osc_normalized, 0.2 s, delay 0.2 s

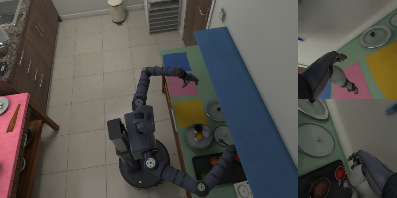R 683 -263 896, 12 -22 -97, 88 48 0, 49, tips 15 3 124, 15 91 125, 6 43 74, -10 41 66, -21 40 59. L 530 340 953, 0 0 -100, -100 0 0, 96, tips 15 12 123, 21 -106 124, 4 -106 125, -13 -107 122, -28 -104 102. Base. Camera 52 -527 2378, 7 50 -86, 97 -23 -6

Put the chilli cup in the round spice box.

[0.015, -0.018, -0.124, 0.000, 0.000, 0.000, -0.03, 0.000, 0.000, 0.000, 0.000, 0.000, 0.000, 0.000, 0.000, 0.000, 0.000, 0.000, 0.000, 0.000, 0.000, 0.000, 0.000, 0.000, 0.000, 0.000, 0.000, 0.000, -1.00, 0.000, 0.000, 0.000, 0.000, 0.000, 0.000, 0.000, 0.000, 0.000, 0.000, 0.000, 0.000, 0.000, 0.000, 0.000, 0.000, 0.000, 0.000]
